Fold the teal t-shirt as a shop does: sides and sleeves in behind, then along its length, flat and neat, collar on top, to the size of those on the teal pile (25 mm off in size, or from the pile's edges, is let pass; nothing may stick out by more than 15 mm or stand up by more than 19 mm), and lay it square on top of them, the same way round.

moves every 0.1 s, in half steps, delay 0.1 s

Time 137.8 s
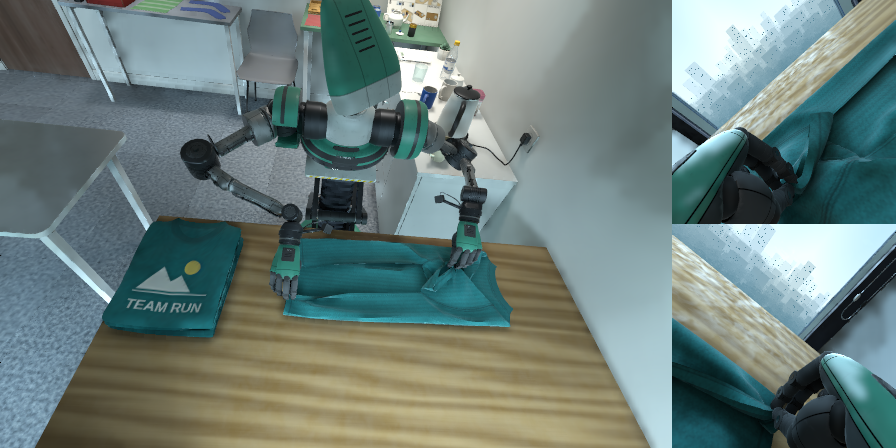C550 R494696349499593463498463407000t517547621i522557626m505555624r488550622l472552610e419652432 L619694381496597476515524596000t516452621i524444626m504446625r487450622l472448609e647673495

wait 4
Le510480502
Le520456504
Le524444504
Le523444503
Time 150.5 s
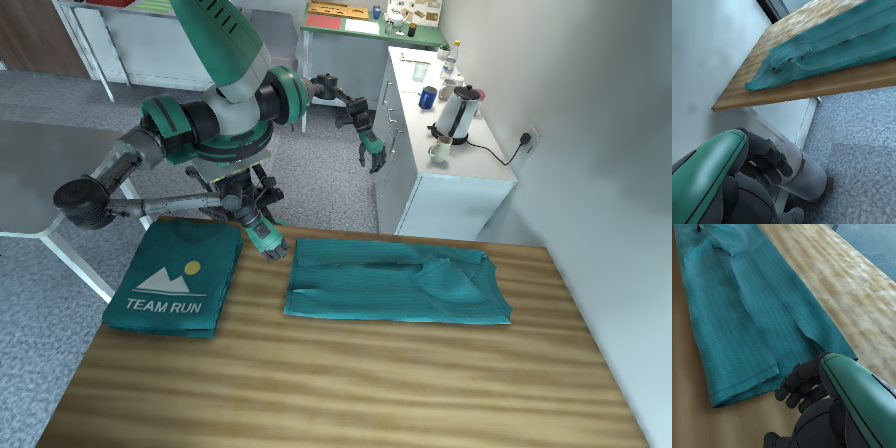C550 R481688390515589544567524430034t514523624i521571625m504571625r488572621l472573610e372643373 L554682478504600495434507575033t515477624i521429625m504428625r487428622l472427610e511658577

R504494560565520501500e497500501
R508482559568524502500e497500501
R510474554572528504500e497502501
R514464549578530506500e500502500
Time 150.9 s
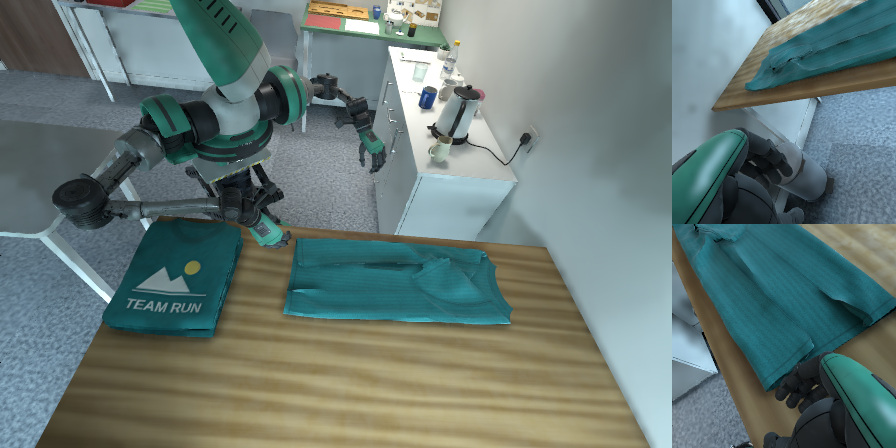C550 R482684403524559577555557439034t514523624i521571625m504571625r488572621l472573610e371644373 L554683478504600495434507575033t515477624i521429625m504428625r487428622l472427610e511658577

R518454540580534505500e497498501
R522446531583538508500e493502501
R525438517587540510500e495502502
R529434503588540512500e497502501
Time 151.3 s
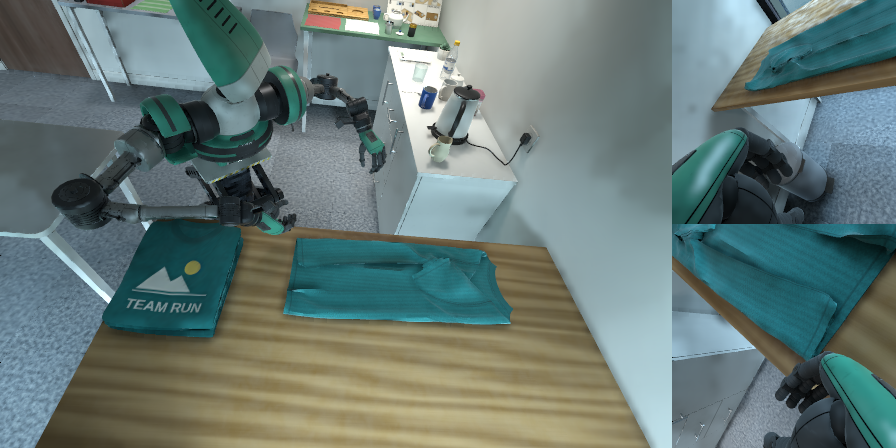C550 R487672411544510589539587471034t514523624i521571625m504571625r488572621l472573610e370644373 L554683478504600495434507575033t515477624i521429625m504428625r487428622l472427610e511658577

R533432483590542513500e497500501
R537430468593544515500e497502501
R541430448593546515500e497502501
R544432429596548514500e500504500
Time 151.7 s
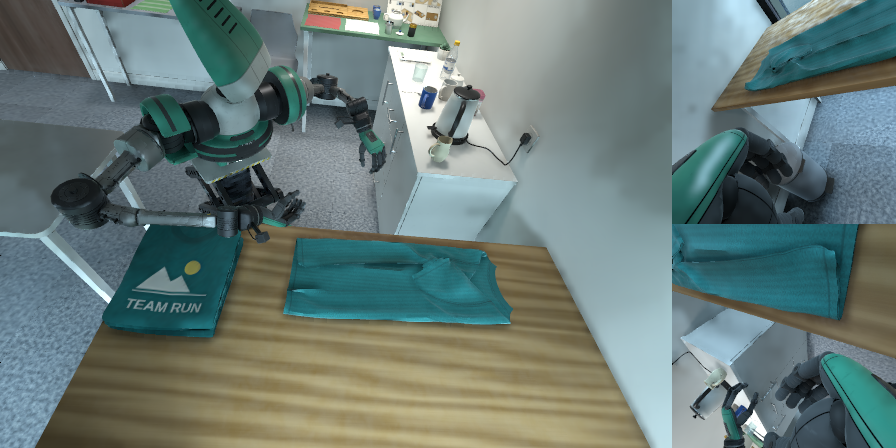C550 R496656404569465563528594521034t514523624i521571625m504571625r488572621l472573610e370644373 L554682478504600495434507575033t515477624i521429625m504428625r487428622l472427610e511658577

R545438411596550514500e503504499
R544444393596552514500e503504499
R539452380597554512500e507502499
R533464371599554512500e507502499
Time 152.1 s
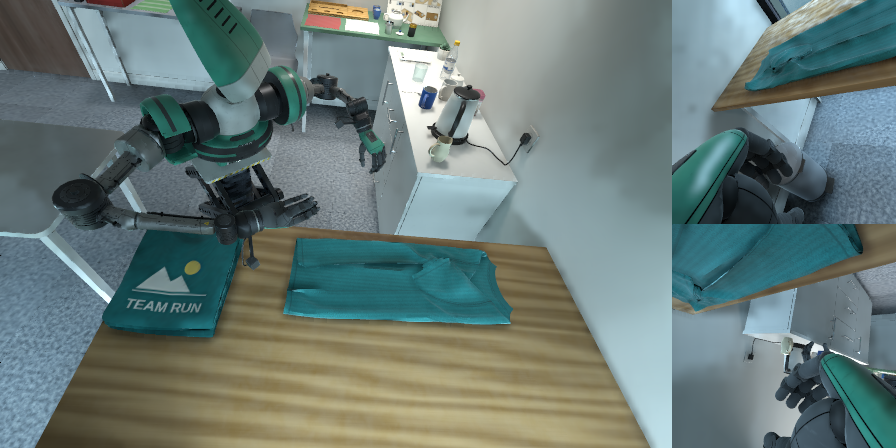C550 R506643381586449503536565566034t514523624i521571625m504571625r488572621l472573610e371644373 L554683478504600495434507575033t515477624i521429625m504428625r487428622l472427610e511658577

R526478368599552512500e510504497
R517494369599550512500e512506496
R510512376598550514500
R501522388599548517500
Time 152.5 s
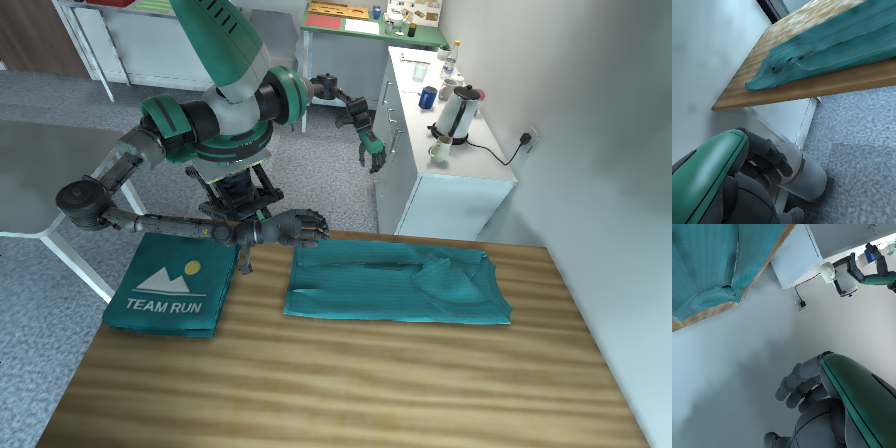C550 R510643352581478445559517579034t515523624i521571625m504571625r488572621l472573610e373645372 L554683478504600495434507575033t515477624i521429625m504428625r487428622l472427610e511658577

R494536404599544517500
R487546421596542518500e516508498
R481558440596540520500e516516498
R475564460595536522500e516516498
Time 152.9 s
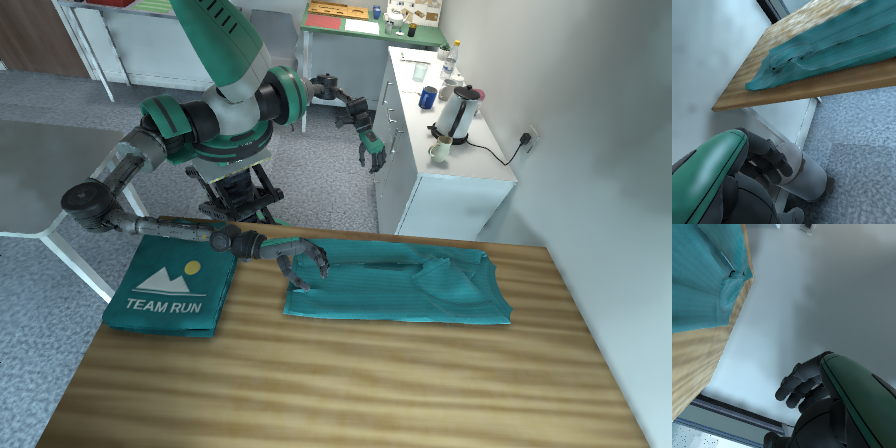C550 R507654334560534428580477556034t515523624i521571625m504571625r488572621l472573610e377646372 L554682478504600495434507575033t515477624i521429625m504428625r487428622l472427610e511658577

R472562478588532523500e516514498
R470554494580526522500e513510499
R467548506571522521500e511510500
R467544512563518521500e509510499
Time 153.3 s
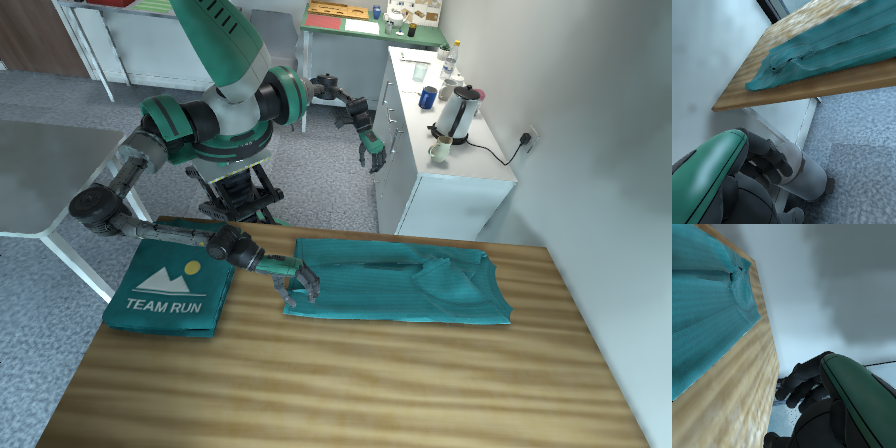C550 R500668332539579452592468522034t515523624i521571625m504571625r488572621l472573610e379648371 L554683478504600495434507575033t515477624i521429625m504428625r487428622l472427610e511658577

R469536518554514520500e509510499
R471530518549510518500e506510500
R473518519541508515500e506508500
R475516520535506514500e506508500
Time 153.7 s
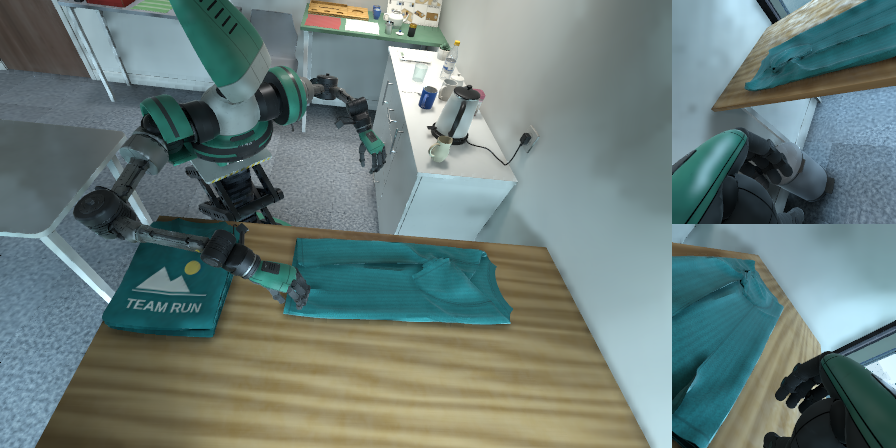C550 R494675337525595481597475505034t515523624i521571625m504571625r488572621l472573610e381650371 L554682477504600495434507575033t515477624i521429625m504428625r487428622l472427610e511658577

R479512519530504512500
R483508515522504509500
R489504511517502507500
R493502508511502505500
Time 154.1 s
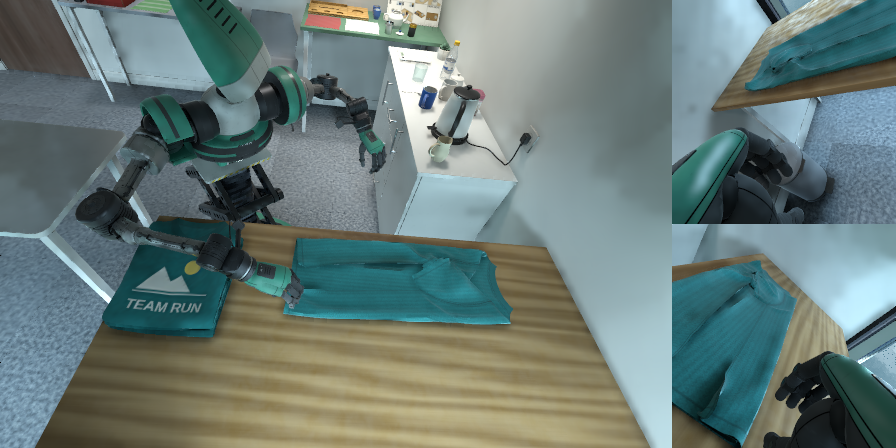C550 R490677341518598497598482498034t515523624i521571625m504571625r488572621l472573610e381651371 L554683478504600495434507575033t515477624i521429625m504428625r487428622l472427610e511658577

hold
hold
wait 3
L500500500499498502500
L499502497496496505500
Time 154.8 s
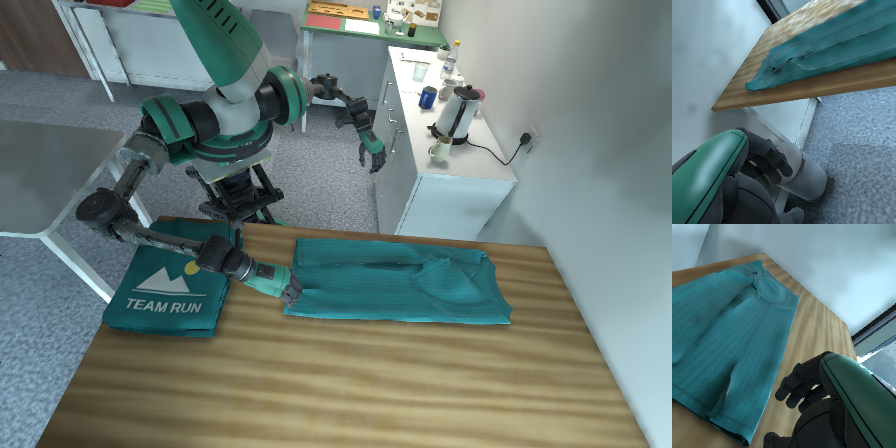C550 R489678341517598500598483498034t515523624i521571625m504571625r488572621l472573610e381651371 L554683478504600494434507575033t515477624i521429625m504428625r487428622l472427610e511658577

L499504497495494507500e496516498
L500506496492494510500
L498506495491492511500e496524494
L497510492489490515500e496526494
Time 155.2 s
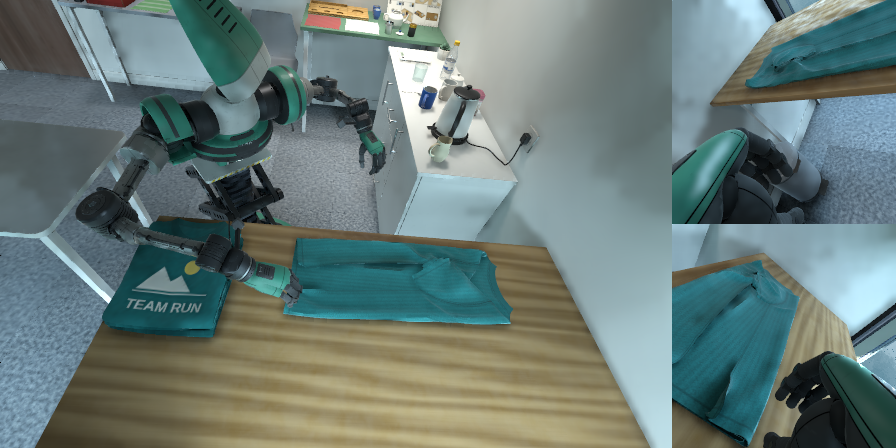C550 R489678341517598500598483498034t515523624i521571625m504571625r488572621l472573610e381651371 L554684476498599489430506571033t515477624i521429625m504428625r487428622l472427610e510661576

L495508487489488517500e497534490
L494510482486488518500e499532487
L491510479485488520500e501536483
L489512474484488524500e500540478
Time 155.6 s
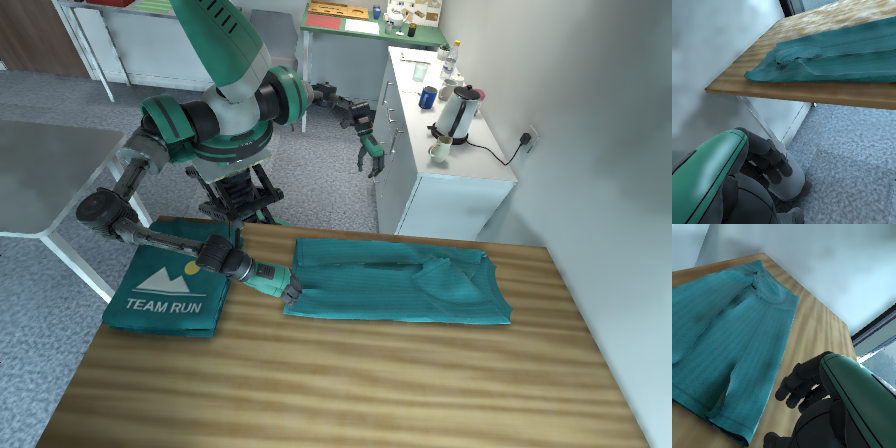C550 R489678341517598500598483498034t515523624i521571625m504571625r488572621l472573610e381651371 L552686473487597480424503565033t515477624i521429625m504428625r487428622l472427610e510668574

L486510466482490527500e502544473
L480508459482490529500e504546469
L477506452481492531500e506548464
L473502444481492531500e509548456
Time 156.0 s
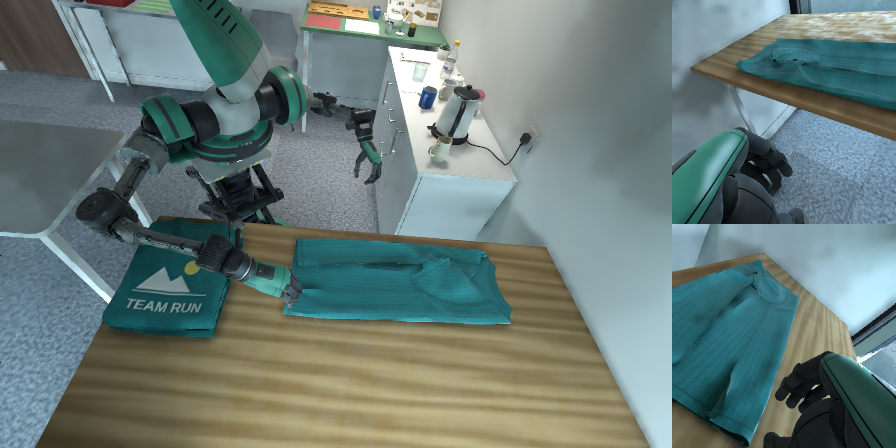C550 R489678341517598500598483498034t515523624i521571625m504571625r488572621l472573610e381651371 L548688464469589466420495559033t515477624i521429625m504428625r487428622l472427610e511677567

L468500435480496533500e512548451
L460496429482498534500e513548443
L452488422481500535500e517546433
L446480415484504534500e521542427
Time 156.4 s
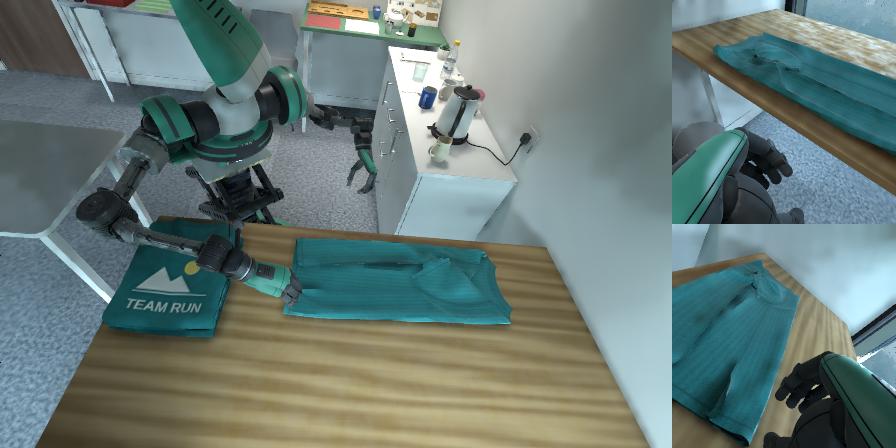C550 R490677341517598499598483498034t515523624i521571625m504571625r488572621l472573610e381651371 L539686449450574455421483559033t515477624i521429625m504428625r487428622l472427610e514686556

L440476410486508535500e526536420
L430468407488512534500e527528414
L420462406492514531500e528520410
L412454410493516527500
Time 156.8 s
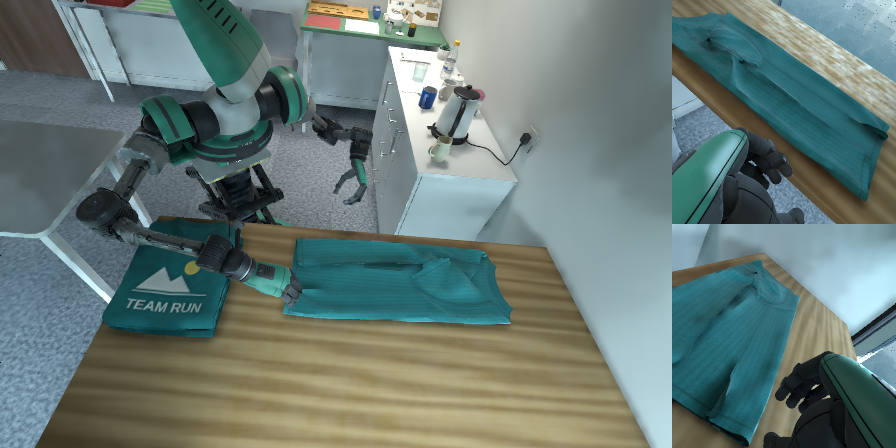C550 R490677341517598499598483498034t515523624i521571625m504571625r488572621l472573610e381651371 L524680431431556455432470567033t515477624i521429625m504428625r487428622l472427610e520692538

L401450414496520524500
L395450420501522520500e534492397
L388450426505524515500e536478396
L384452435509524510500e534468397
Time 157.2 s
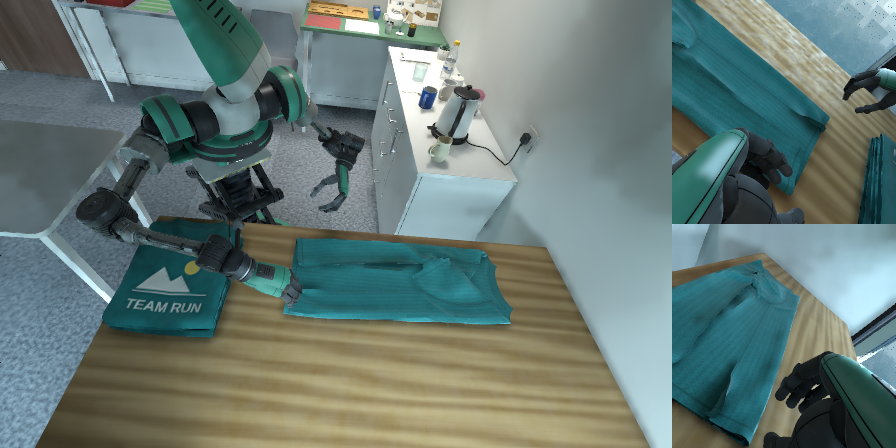C550 R490678341517598500598483498034t515523624i521571625m504571625r488572621l472573610e381651371 L503669414417545467448461576033t515477624i521429625m504428625r487428622l472427610e527691517

L379456446513524505500e528456395
L379466457516524498500e526446400
L382476467518520492500e522438403
L388486478519518486500e518430410
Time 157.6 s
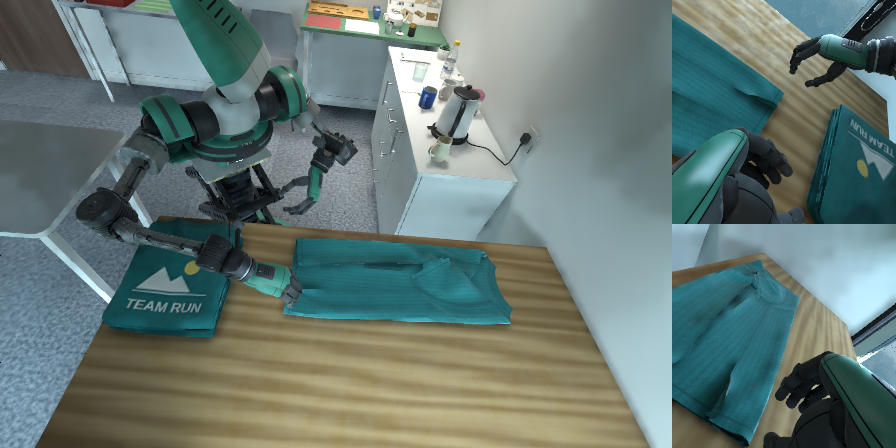C550 R489678341517598499598483498034t515523624i521571625m504571625r488572621l472573610e381651371 L478662405413548486461452579033t515477624i521429625m504428625r487428622l472427610e532680496

L398498486521514481500e513422415
L411508491521510474500e509412421
L426520496521506470500e503408430
L442528500521502465500e498404436
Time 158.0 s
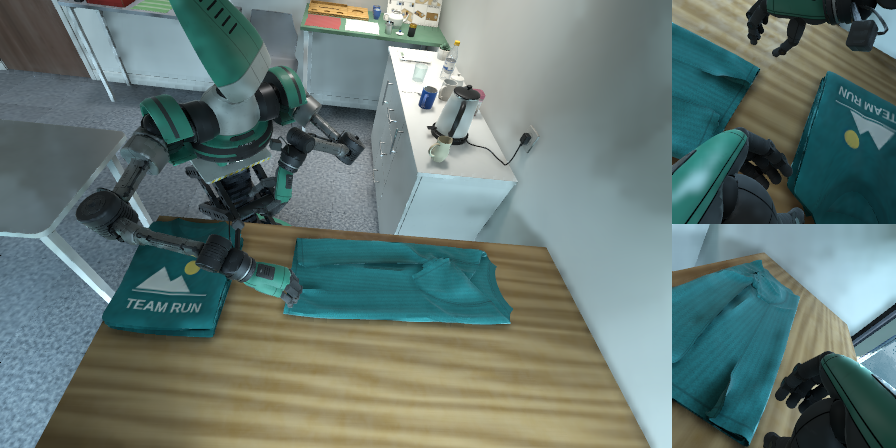C550 R490677341517598500598483498034t515523624i521571625m504571625r488572621l472573610e381651371 L460664404422563501458448574033t515477624i521429625m504428625r487428622l472427610e534663480

L458536502520498463500e492404445
L476540501518492462500e487404452
L494540498515488459500e484404461
L512542498511486457500e481408468
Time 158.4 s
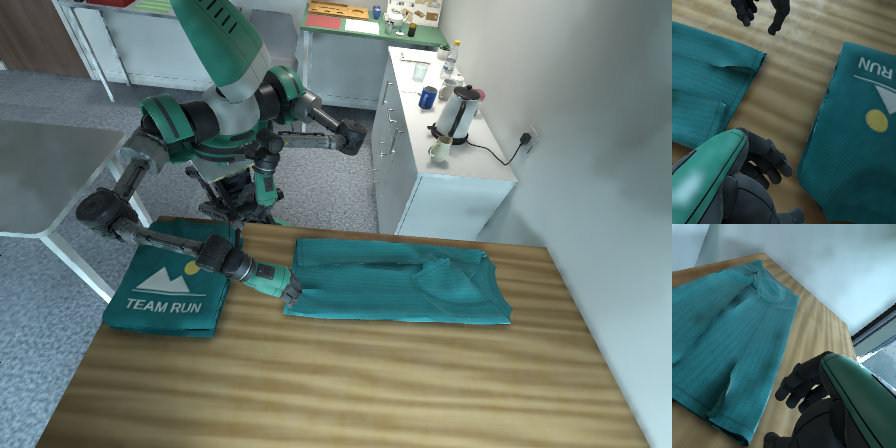C550 R489678341517598500598483498034t515523624i521571625m504571625r488572621l472573610e381651371 L454673404442581508441452565033t515477624i521429625m504428625r487428622l472427610e531644470

L528536496509484456500e475410472
L541532495507480457500e475412481
L551524493504480458500e473416487
L558516491500478459500e471424490
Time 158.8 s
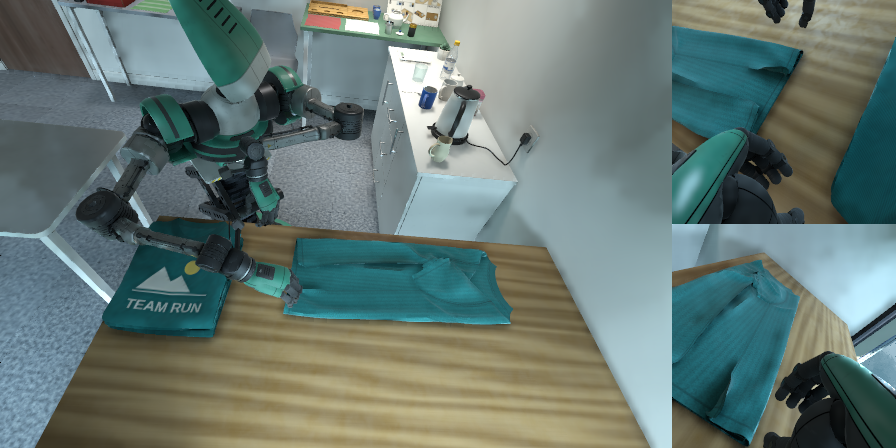C550 R490678341517598500598483498034t515523624i521571625m504571625r488572621l472573610e381651371 L463681403468594506422470554033t515477624i521429625m504428625r487428622l472427610e526626466

L561510493498478462500e472432495
L563502494497478464500e471438497
L564494492497480466500e471440501
L561492493495482470500e471448501
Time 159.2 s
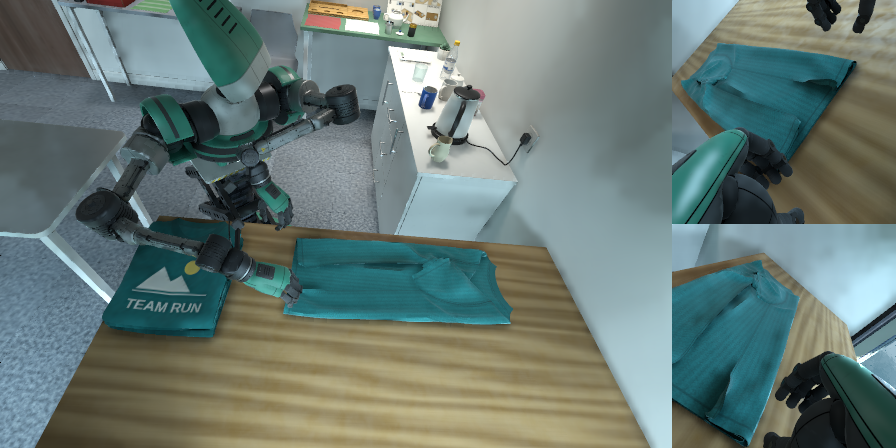C550 R490677341517598500598483498034t515523624i521571625m504571625r488572621l472573610e381651371 L476682401492600501409492541033t515477624i521429625m504428625r487428622l472427610e520613465

L559488494494482474500e473456502
L554484496493484475500e477462504
L546484497494486478500e480470502
L538484496494490482500e481474503
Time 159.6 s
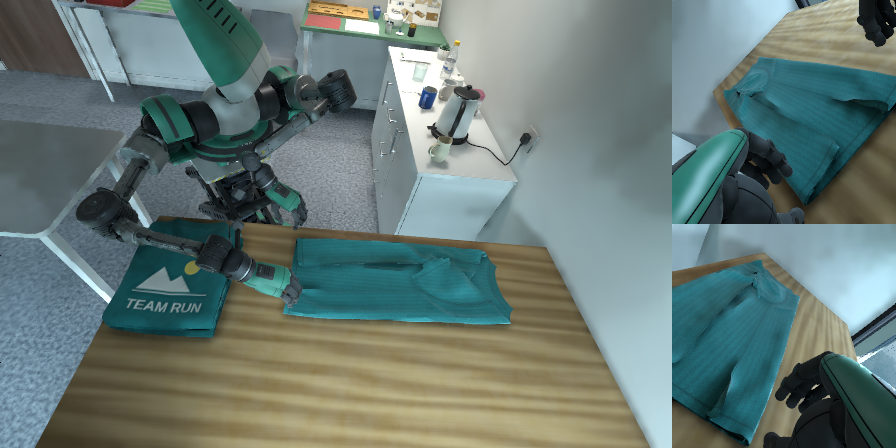C550 R490678341517598500598483498034t515523624i521571625m504571625r488572621l472573610e381651371 L488679399509600497405510531033t515477624i521429625m504428625r487428622l472427610e516605466

L529488499496492488500e486480503
L520492499497494490500e493490501
L512492498e496494500
L504498500e494498498
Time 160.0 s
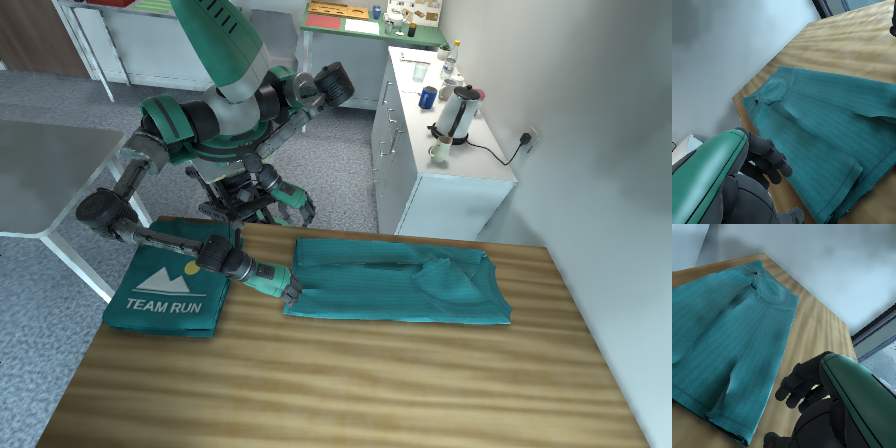C550 R489678341517598500598483498034t515523624i521571625m504571625r488572621l472573610e381651371 L493678399517599496405517526033t515477624i521429625m504428625r487428622l472427610e514602466

hold
hold
hold
R502508501 L499510502500498500500
R504520500499498502500 L502520501499498502500
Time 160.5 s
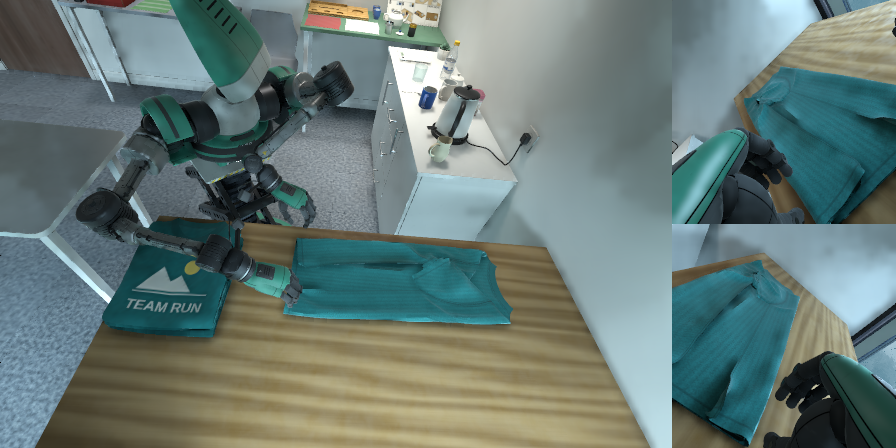C550 R490678341518598499598482498034t515523624i521571625m504571625r488572621l472573610e381651371 L493678399517598496405517526033t515477624i521429625m504428625r487428622l472427610e514602466

R506530500500498504500 L502530501501496503500
R509534499 L503536499500496504500
R509538499500500504500 L503540499500496504500
R509540499 L504542502
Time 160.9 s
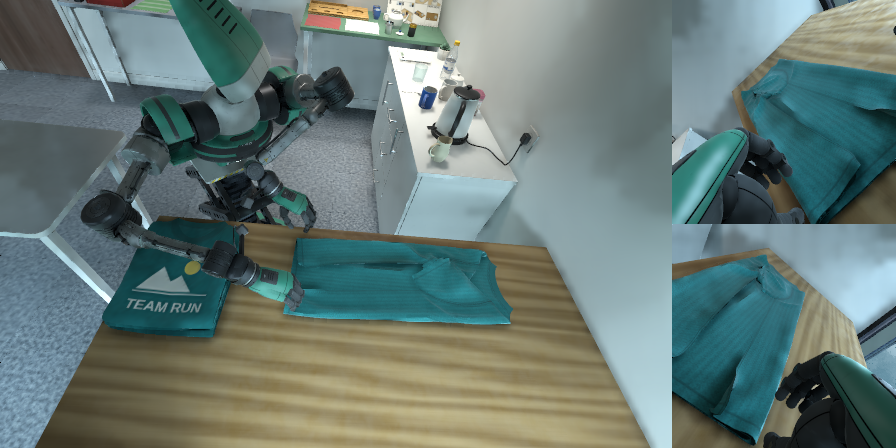C550 R491685341515599500599485498034t515523624i521571625m504571625r488572621l472573610e384653371 L494685399514599496404515523033t515477624i521429625m504428625r487428622l472427610e515606464

R508542501498498504500 L504542502501496503500
R508542501498498504500 L504542502500496504500e498518488
R509538499500498504500 L503540499500496504500e500520489
R508534501 L502538501501496503500e508530490
